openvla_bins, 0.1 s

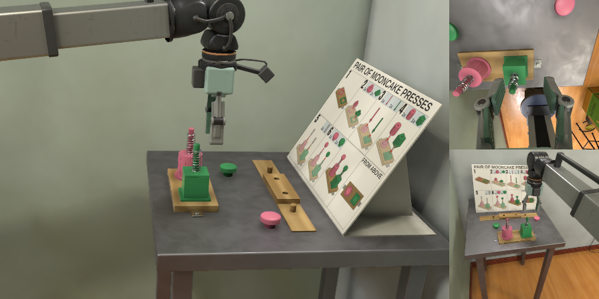R -21 -33 1147, -7 94 33, 15 34 -93, 55. Camera 512, 7 -94 -33

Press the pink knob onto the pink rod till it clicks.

139 142 126 128 128 128 169
